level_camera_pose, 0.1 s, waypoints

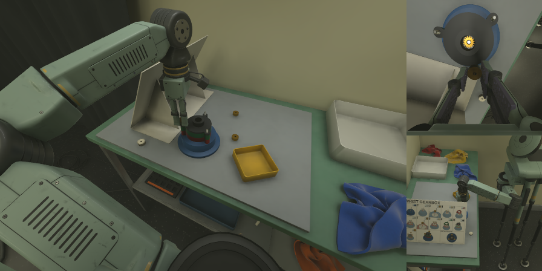R -69 327 410, 0 100 0, -14 0 -99, 25. Base. Head 18 45. Camera 458, 0 71 71, 100 0 0
R483582353500600500486500401025 B500500500 E500500

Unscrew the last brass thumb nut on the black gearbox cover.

R483582352500600500555500416035 E496499
